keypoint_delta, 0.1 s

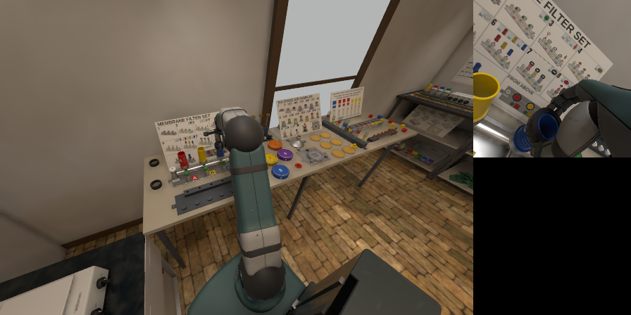R -102 543 751, 0 100 0, -23 0 97, 53, tips 15 13 124, 24 80 125, 6 80 125. Base. Head -38 41. Camera 709, 0 65 76, 100 0 0

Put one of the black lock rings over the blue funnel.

R500509500496500515504500486t501510499i499494499m500495499 B500500500
